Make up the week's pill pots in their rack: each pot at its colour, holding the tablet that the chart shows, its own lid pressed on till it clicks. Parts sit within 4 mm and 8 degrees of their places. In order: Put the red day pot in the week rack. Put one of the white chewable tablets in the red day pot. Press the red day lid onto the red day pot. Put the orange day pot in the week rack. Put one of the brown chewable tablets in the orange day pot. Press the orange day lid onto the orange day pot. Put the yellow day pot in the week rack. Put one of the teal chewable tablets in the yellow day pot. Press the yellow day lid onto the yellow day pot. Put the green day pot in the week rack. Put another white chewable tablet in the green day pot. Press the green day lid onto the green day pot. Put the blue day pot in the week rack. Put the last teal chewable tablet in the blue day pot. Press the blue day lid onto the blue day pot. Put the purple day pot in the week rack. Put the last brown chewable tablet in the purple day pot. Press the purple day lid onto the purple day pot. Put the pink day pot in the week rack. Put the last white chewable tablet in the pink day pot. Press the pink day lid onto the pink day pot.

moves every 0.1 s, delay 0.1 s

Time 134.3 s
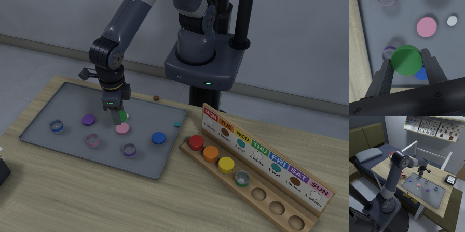C548 R458688413500600500500500600044e493587477

R550497478500496499500
R549497478499496499500
R550497479499495499500
R550497479500495500500
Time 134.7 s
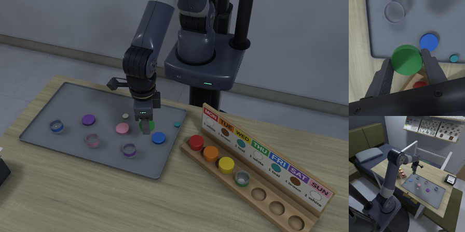C548 R483687402500600500492500600044e504586473

R549498478500496500500
R550499478500496499500
R550499479500495499500
R550500478500495499500
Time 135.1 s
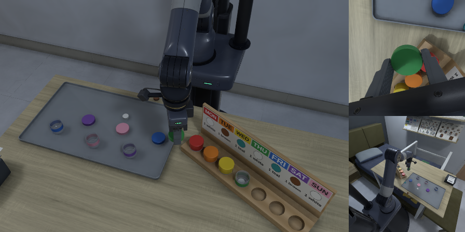C548 R505686392500600500486500599044e513589467

R550502478499495499500
R549503479499496500500
R549504479499496500500
R548508478500496499500
